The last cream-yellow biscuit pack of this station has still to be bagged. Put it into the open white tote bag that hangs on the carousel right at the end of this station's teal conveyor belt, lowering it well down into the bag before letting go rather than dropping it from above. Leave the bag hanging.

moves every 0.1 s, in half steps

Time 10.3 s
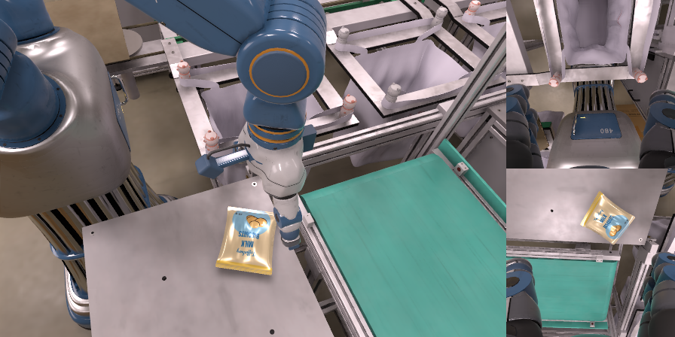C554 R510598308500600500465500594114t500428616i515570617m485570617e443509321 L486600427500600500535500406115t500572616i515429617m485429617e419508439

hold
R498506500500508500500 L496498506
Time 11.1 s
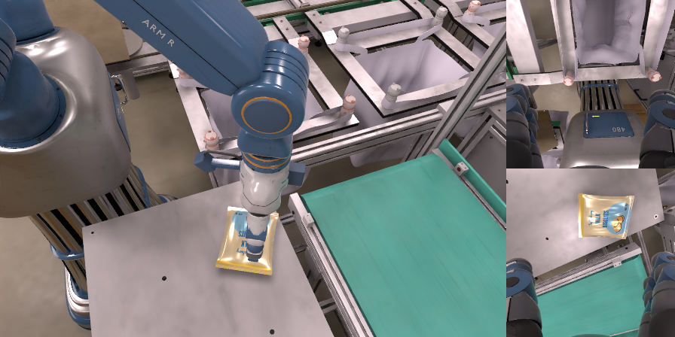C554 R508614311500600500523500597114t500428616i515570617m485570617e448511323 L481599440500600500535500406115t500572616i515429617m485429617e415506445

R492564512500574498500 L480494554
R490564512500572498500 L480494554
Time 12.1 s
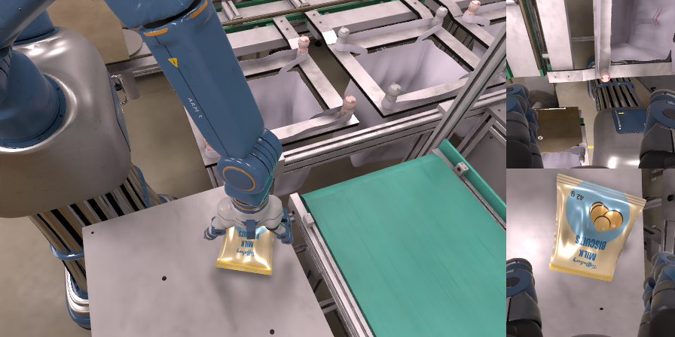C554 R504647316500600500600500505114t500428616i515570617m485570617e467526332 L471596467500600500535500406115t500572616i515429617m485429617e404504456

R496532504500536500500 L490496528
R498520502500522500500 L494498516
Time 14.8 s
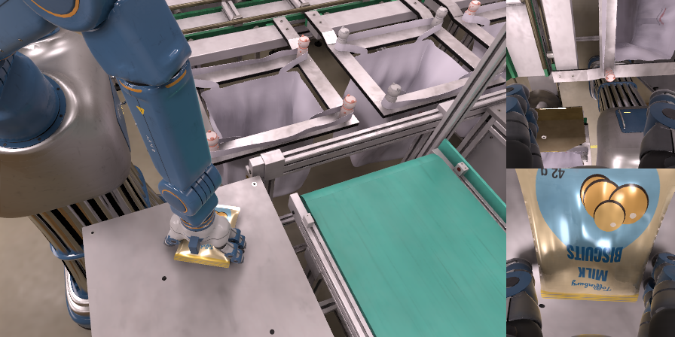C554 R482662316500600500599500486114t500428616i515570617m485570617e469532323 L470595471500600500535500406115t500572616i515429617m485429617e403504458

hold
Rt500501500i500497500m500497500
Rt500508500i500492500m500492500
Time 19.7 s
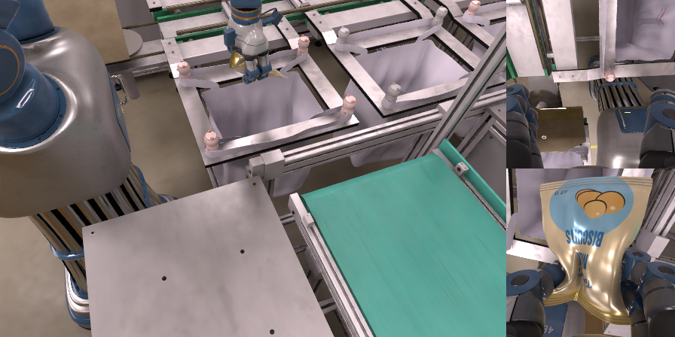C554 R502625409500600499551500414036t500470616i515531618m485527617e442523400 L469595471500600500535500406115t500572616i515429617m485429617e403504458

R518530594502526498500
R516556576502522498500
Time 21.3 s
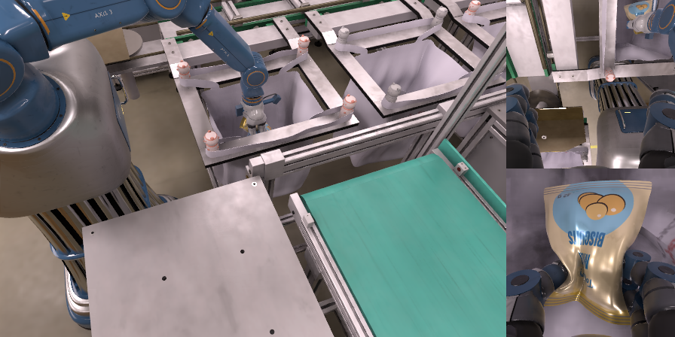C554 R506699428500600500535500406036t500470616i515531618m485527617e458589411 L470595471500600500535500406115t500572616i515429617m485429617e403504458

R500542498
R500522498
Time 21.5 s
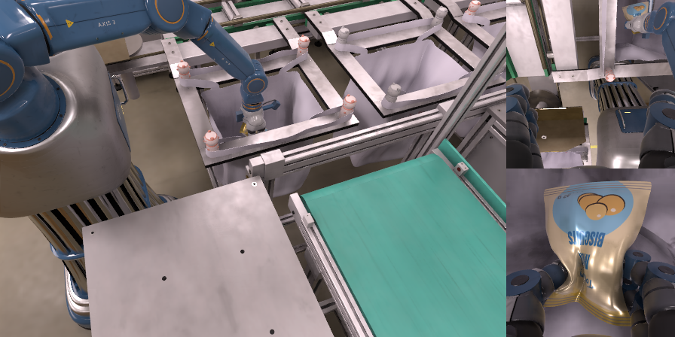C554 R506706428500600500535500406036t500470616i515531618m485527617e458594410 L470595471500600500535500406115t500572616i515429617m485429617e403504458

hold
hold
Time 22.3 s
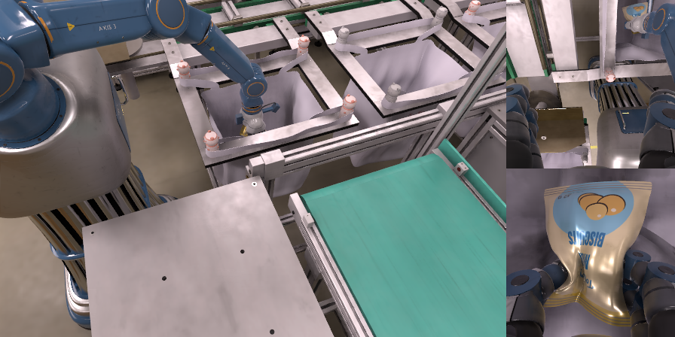C554 R506709428500600500535500406036t500470616i515531618m485527617e457597410 L469597471500600500535500406115t500572616i515429617m485429617e403505458

R500538500e500540502 L500538500e498542500
R500544500e500546498 L500544500e502544500
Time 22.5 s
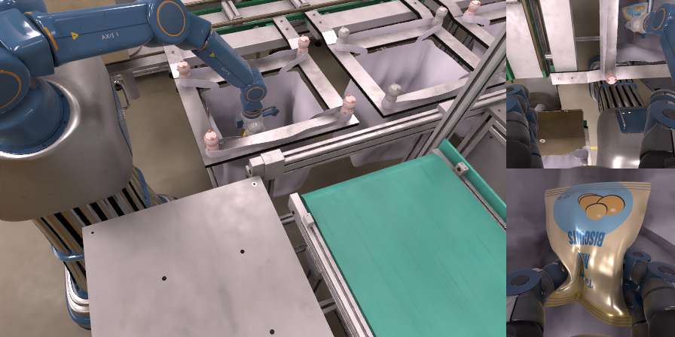C554 R506713428500600500535500406036t500470616i515531618m485527617e457602410 L470601471500600500535500406115t500572616i515429617m485429617e403509458

R500550500e500554496 L498550500e504542500
R500546500e500548496 L498546500e504540500
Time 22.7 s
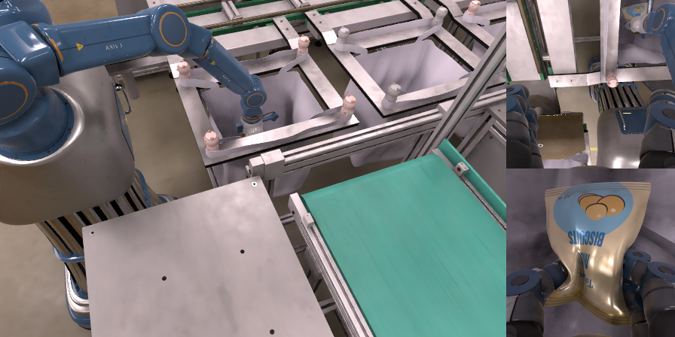C554 R506719428500600500535500406036t500470616i515531618m485527617e457608409 L469607471500600500535500406115t500572616i515429617m485429617e403514458

R500540500e500540498 L500540500e502540500
R498538500e500540500 L500540500e500540500
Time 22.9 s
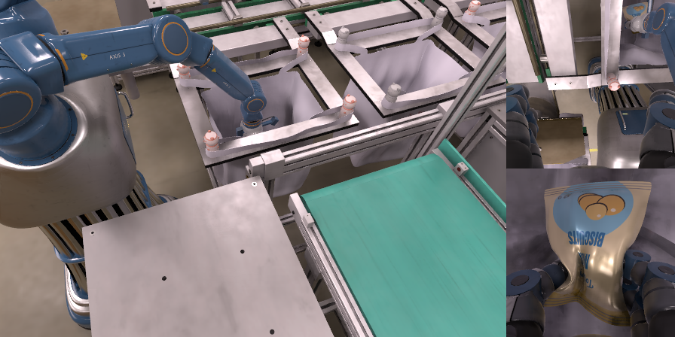C554 R506724428500600500535500406036t500470616i515531618m485527617e457612409 L470612471500600500535500406115t500572616i515429617m485429617e404519458

R498536500e500538500 L498538498e498540500
R500536500e500538500 L498538498e498540500
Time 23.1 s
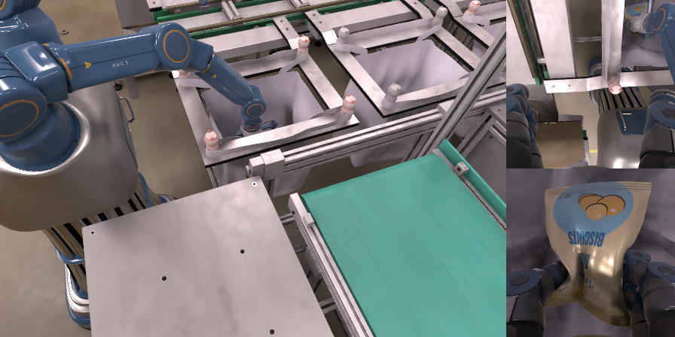C554 R506728428500600500535500406036t500470616i515531618m485527617e457616409 L469616471500600500535500406115t500572616i515429617m485429617e404523458

R500538500e500540500 L500538500e500540500
R500538500e500538500 L500536500e500540500
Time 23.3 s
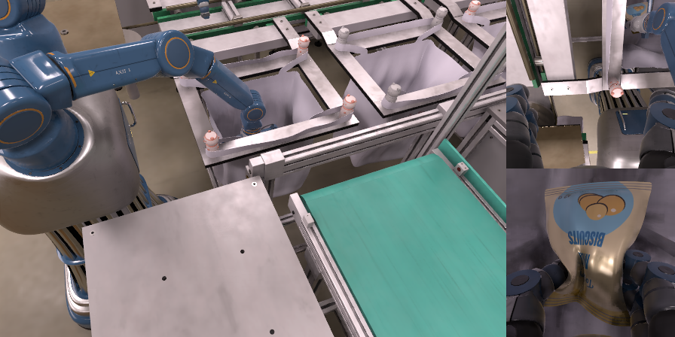C554 R506732428500600500535500406036t500470616i515531618m485527617e457621409 L470621471500600500535500406115t500572616i515429617m485429617e404528458

R500540500e500540500 L498540500e500540500
R500538500e500540500 L498540500e500540500
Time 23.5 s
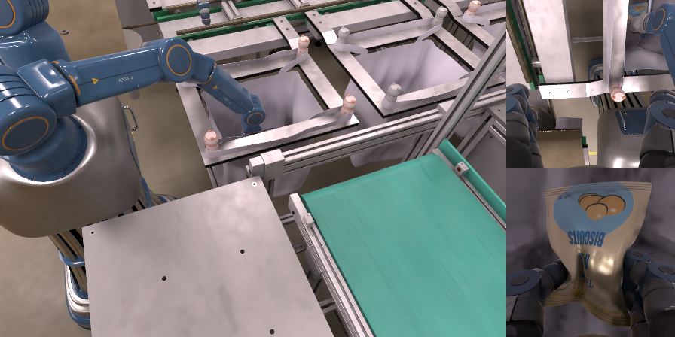C554 R506737428500600500535500406036t500470616i515531618m485527617e457625409 L469625471500600500535500406115t500572616i515429617m485429617e404532458

R500538500e500540500 L500538500e500540500
R500538500e500538500 L500536500e500540500
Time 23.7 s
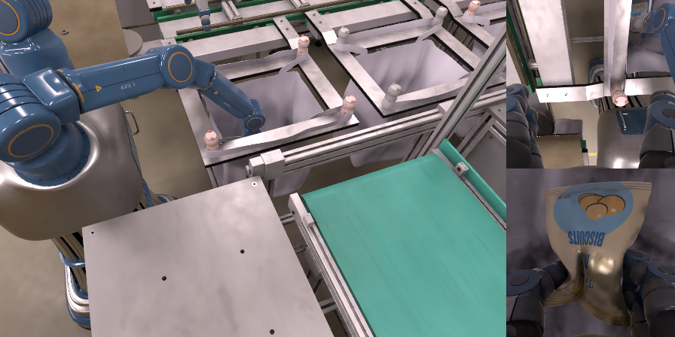C554 R506741429500600500535500406036t500470616i515531618m485527617e457630409 L470629471500600500535500406115t500572616i515429617m485429617e404536458

R498540498e500540500 L498540500e500540500
R500538498e500538500 L498538500e500540500
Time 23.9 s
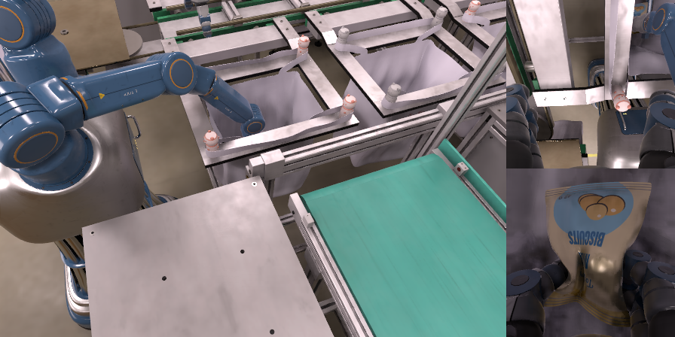C554 R506746428500600500535500406036t500470616i515531618m485527617e457634409 L469634471500600500535500406115t500572616i515429617m485429617e404541458

R500530500e500532502 L500532500e496538500
R500518500e500520504 L500520498e494532500
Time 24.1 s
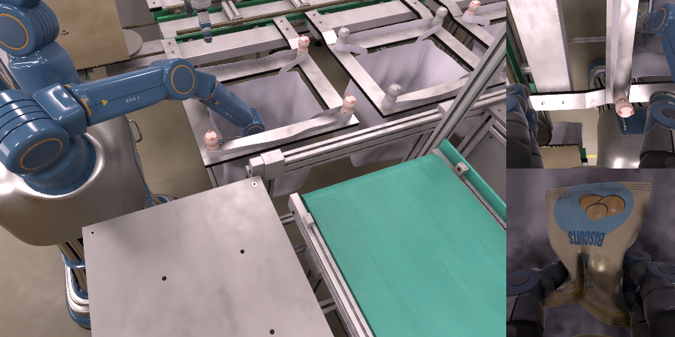C554 R506749428500600500535500406036t500470616i515531618m485527617e457638409 L469637471500600500535500406115t500572616i515429617m485429617e403545458

R500506502 Le496516500
hold
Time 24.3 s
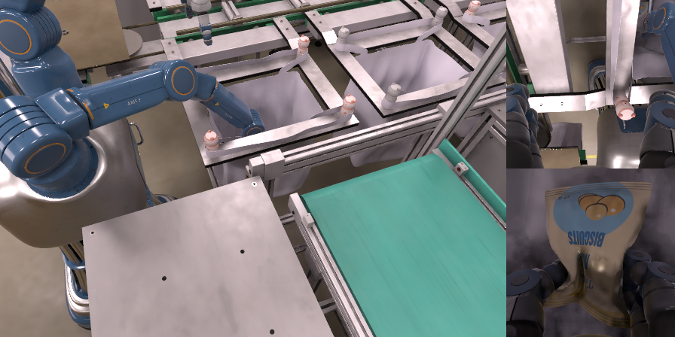C554 R506750428500600500535500406036t500470616i515531618m485527617e457639410 L469639471500600500535500406115t500572616i515429617m485429617e403547458

L500500500
hold
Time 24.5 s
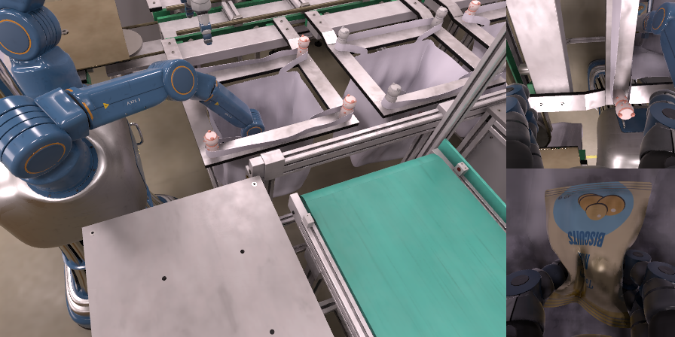C554 R506750429500600500535500406036t500470616i515531618m485527617e457639410 L469639471500600500535500406115t500572616i515429617m485429617e403547458

R498502498
hold
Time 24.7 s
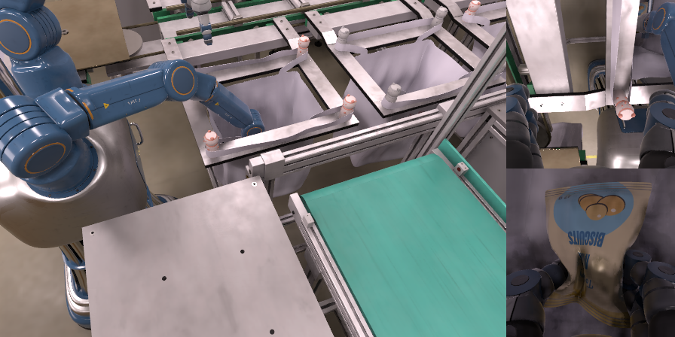C554 R506751428500600500535500406036t500470616i515531618m485527617e457639410 L470639471500600500535500406115t500572616i515429617m485429617e403547458

R500500500t500499500i500499499m500502500
Rt500495501i500503500m500506501
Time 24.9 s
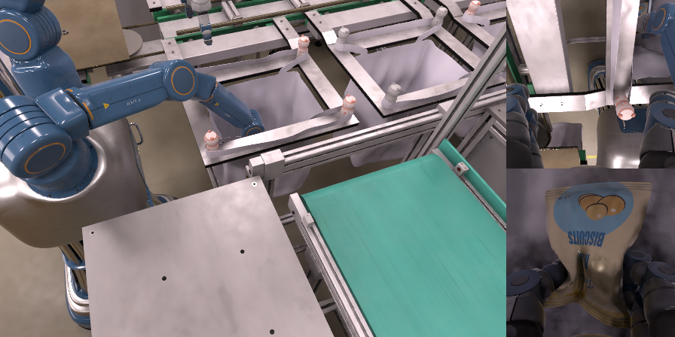C554 R506751428500600500535500406036t500470616i515531618m485527617e457639410 L469639471500600500535500406115t500572616i515429617m485429617e403547458

Rt500492501i500506500m500509501
Rt500492500i500507500m500509501
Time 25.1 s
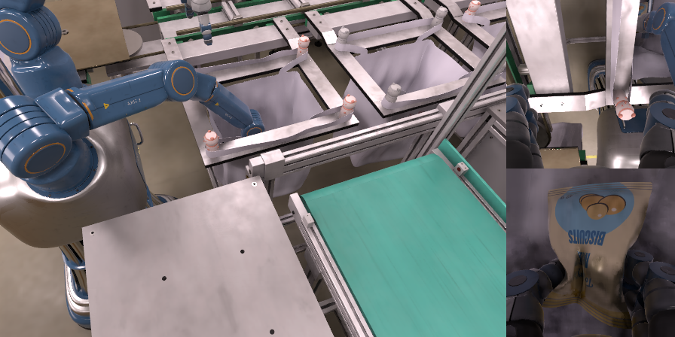C554 R506751428500600500535500406043t500466616i516533618m485531617e457639410 L469639471500600500535500406115t500572616i515429617m485429617e403547458

Rt500493499i500506499m500507500
Rt500495499
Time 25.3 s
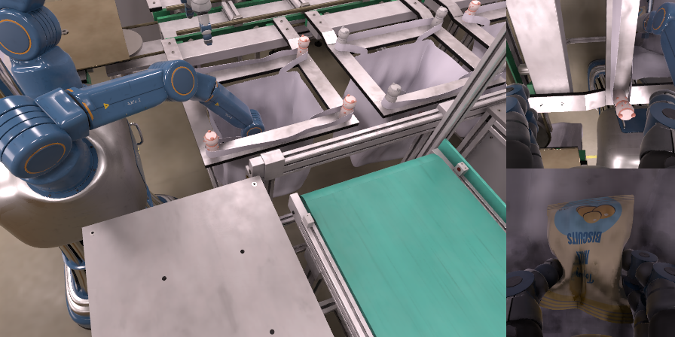C554 R506751428500600500535500406050t500463616i516536618m485535618e457639410 L469639471500600500535500406115t500572616i515429617m485429617e403547458

Ri500501500
Rt500499500
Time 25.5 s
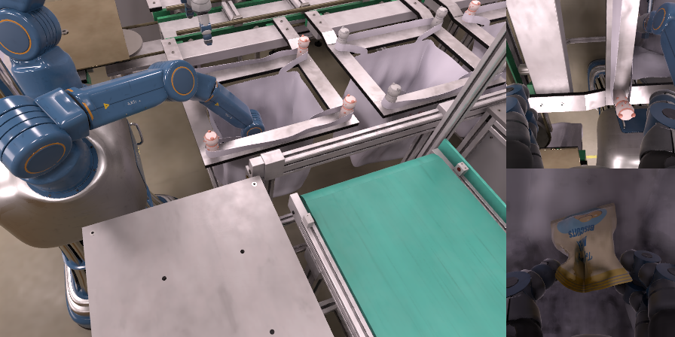C554 R506751428500600500535500406056t500460616i516539617m485538617e457639410 L469639471500600500535500406115t500572616i515429617m485429617e403547458

Rt500495500i500505500m500506500
Rt500490500i500511500m500511500
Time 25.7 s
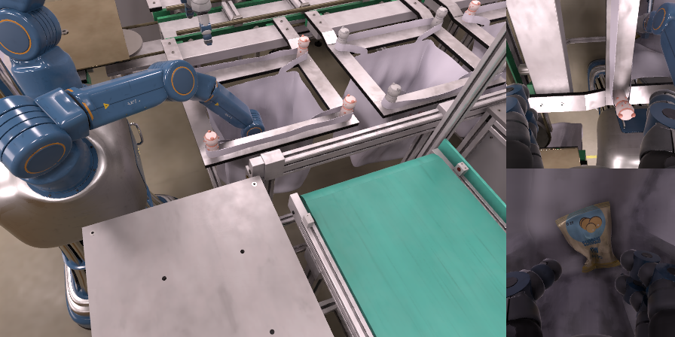C554 R506751428500600500535500406056t500459616i516539618m485538617e457639410 L469639471500600500535500406115t500572616i515429617m485429617e403547458

Rt500485500i500516500m500516500
Rt500482500i500518500m500518500
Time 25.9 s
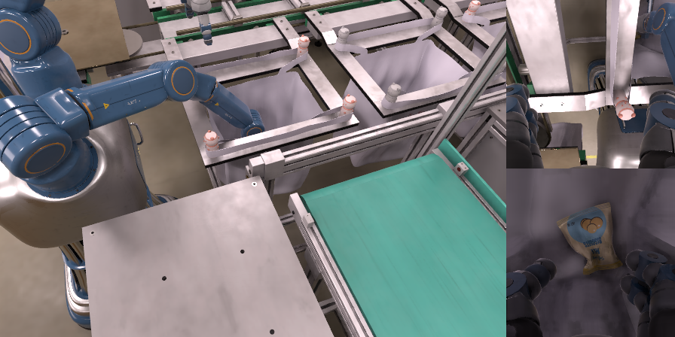C554 R506751428500600500535500406068t500454616i516544618m485544618e457639410 L469639471500600500535500406115t500572616i515429617m485429617e403547458

Rt500485500i500515500m500516500
Ri500510499
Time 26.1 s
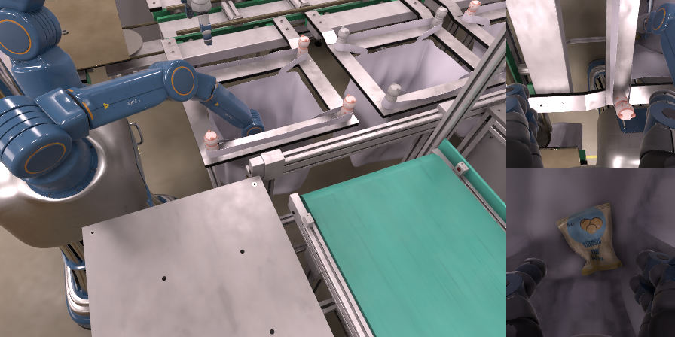C554 R506751428500600500535500406088t500443616i516555618m485554618e457639410 L469639471500600500535500406115t500572616i515429617m485429617e403547458

hold
hold
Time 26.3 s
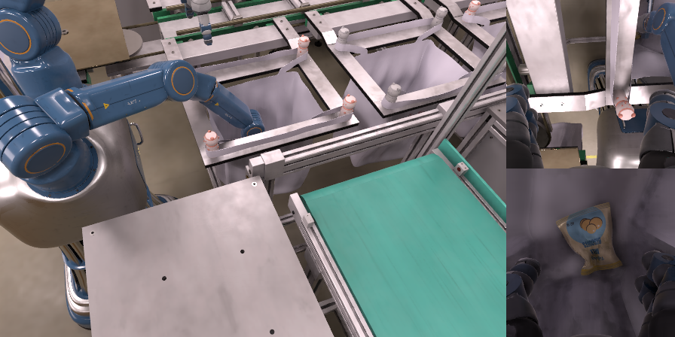C554 R506751428500600500535500406100t500438616i516560618m485561618e457639410 L469639471500600500535500406115t500572616i515429617m485429617e403547458

R498490500
R498472500
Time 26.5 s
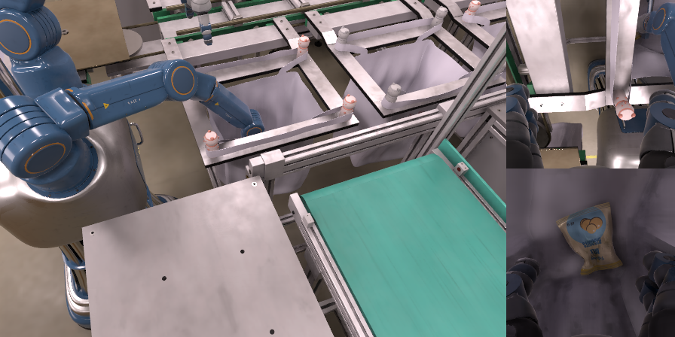C554 R506750428500600500535500406102t500437616i516562617m485562618e457638410 L470639471500600500535500406115t500572616i515429617m485429617e403547458

R500448500
R502426500
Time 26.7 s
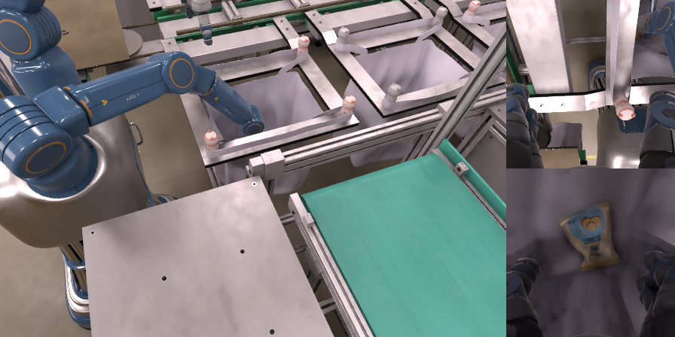C554 R506746428500600500535500406103t500437616i516562617m485562618e457632412 L470639471500600500535500406115t500572616i515429617m485429617e403547458

R500408500
R500396500
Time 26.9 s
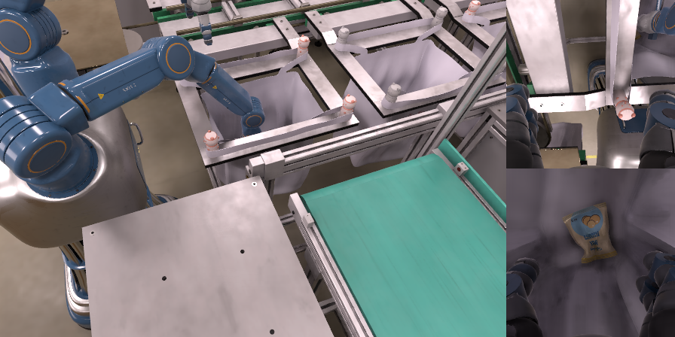C554 R506735428501600500535500406103t500437616i516562617m485562618e457622413 L470639471500600500535500406115t500572616i515429617m485429617e403547458

R500390500
R500390500
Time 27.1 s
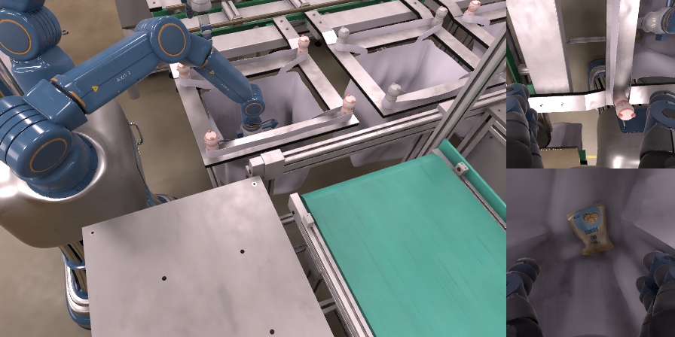C554 R506726428501600500535500406103t500437616i516562617m485562618e455611414 L469639471500600500535500406115t500572616i515429617m485429617e403547458

R500390500e474418502
R500390500e470424500
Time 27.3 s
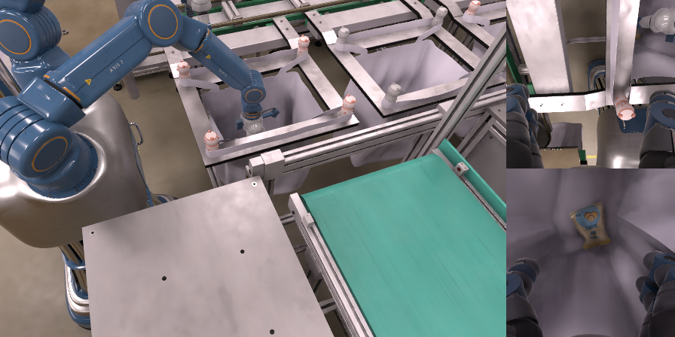C554 R506713428501600500535500406103t500437616i516562617m485562618e452602414 L469639471500600500535500406115t500572616i515429617m485429617e403547458

R500390500e470428496
R500390500
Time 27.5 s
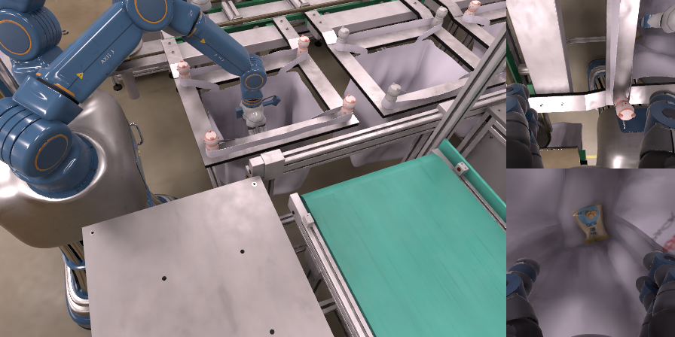C554 R506698428501600500535500406103t500437616i516562617m485562618e449593413 L469639471500600500535500406115t500572616i515429617m485429617e403547458

R500390500
R500390500
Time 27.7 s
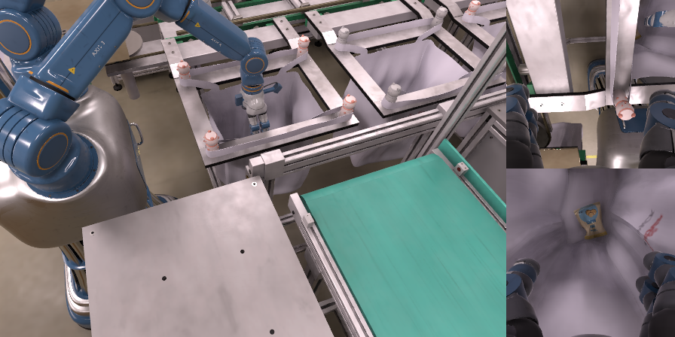C554 R506686429501600500535500406103t500437616i516562617m485562618e445586412 L470639471500600500535500406115t500572616i515429617m485429617e403547458

R500390498
R500390500
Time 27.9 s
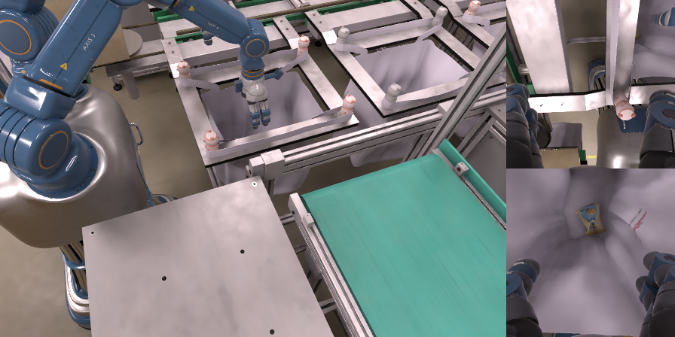C554 R506674428501600500535500406103t500437616i516562617m485562618e442579410 L469639471500600500535500406115t500572616i515429617m485429617e403547458

R500390500t500494500i500506500m500506500
R500390500t500493500i500508500m500508499e476458482
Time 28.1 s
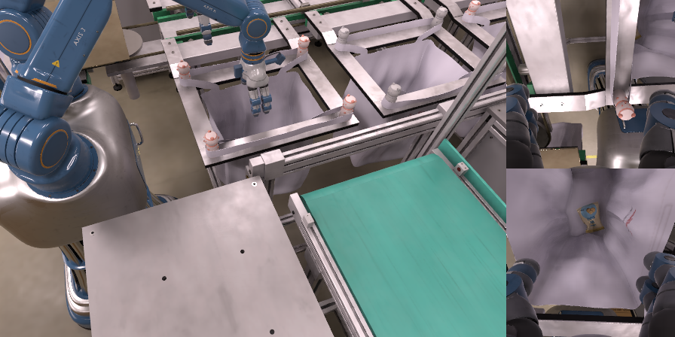C554 R506661428501600500535500406106t500435616i516563617m485564618e439573407 L469639471500600500535500406115t500572616i515429617m485429617e403547458

R500396500e478466484
R500408502t500496499i500504500
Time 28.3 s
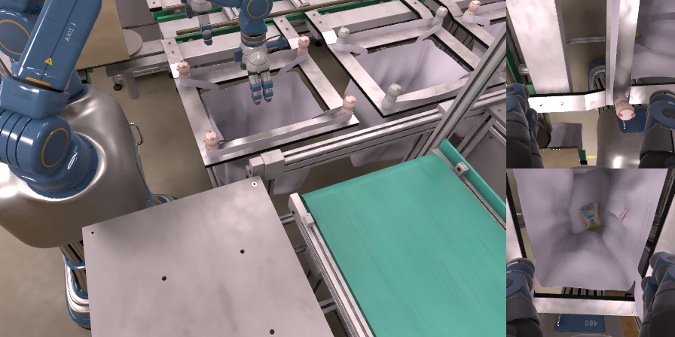C554 R506652428501600500535500406114t500431616i516568617m485568617e437569405 L469639471500600500535500406115t500572616i515429617m485429617e403547458

R500426500m500502500
R500444498
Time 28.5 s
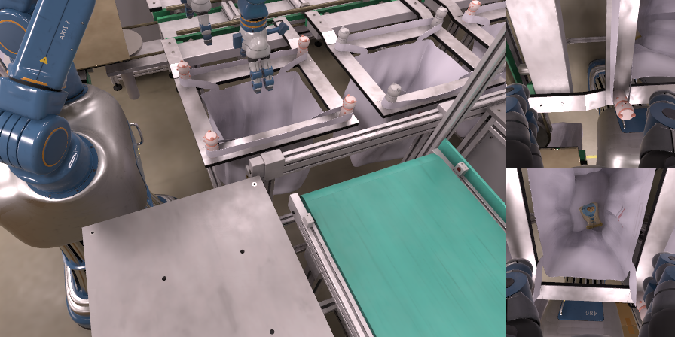C554 R506641428501600500535500406114t500429616i516571617m485570617e435566403 L469639471500600500535500406115t500572616i515429617m485429617e403547458

R500464500
R498484500
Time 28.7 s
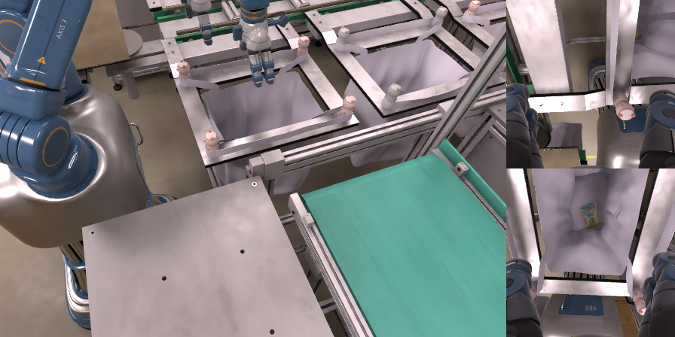C554 R506637428500600500535500406114t500428615i516571617m485571617e435565402 L469639471500600500535500406115t500572616i515429617m485429617e403547458

hold
R500500500
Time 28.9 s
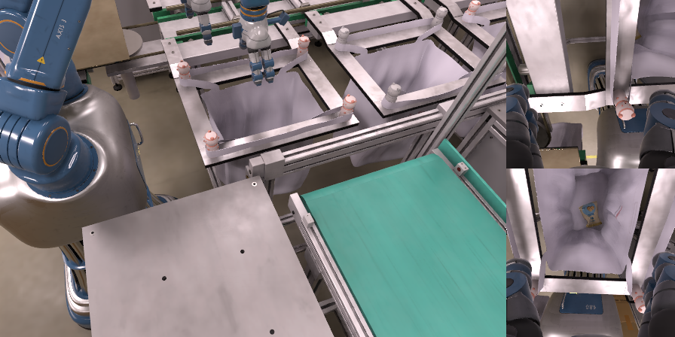C554 R506636428500600500535500406114t500428615i516571617m485571617e435564402 L469639471500600500535500406115t500572616i515429617m485429617e403547458

hold
hold
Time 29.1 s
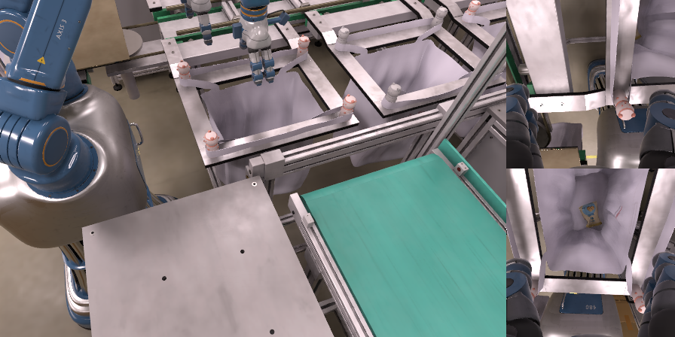C554 R506636428500600500535500406114t500428615i516571617m485571617e435565402 L469639471500600500535500406115t500572616i515429617m485429617e403547458

hold
hold
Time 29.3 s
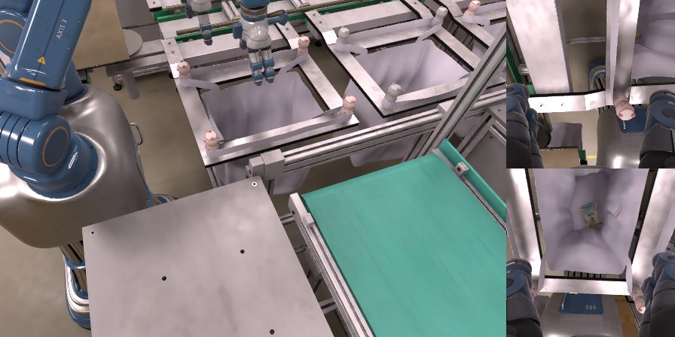C554 R506636428500600500535500406114t500428615i516571617m485571617e435565402 L469639471500600500535500406115t500572616i515429617m485429617e403547458

hold
hold
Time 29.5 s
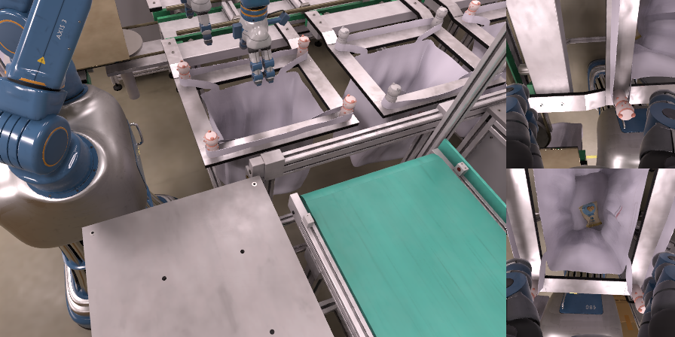C554 R506636428500600500535500406114t500428615i516571617m485571617e435565402 L469639471500600500535500406115t500572616i515429617m485429617e403547458

done
